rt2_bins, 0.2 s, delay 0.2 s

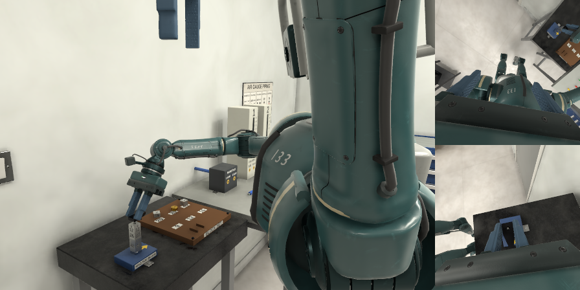R 510 -235 995, 24 54 -81, 91 -41 0, 23. L 264 116 1442, 0 0 -100, 0 -100 0, 110. Base. Camera 153 531 1389, 14 -96 -22, -99 -15 1

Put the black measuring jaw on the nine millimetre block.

0 128 128 127 128 128 128 254 128 128 128 128 128 128 0 128 128 128
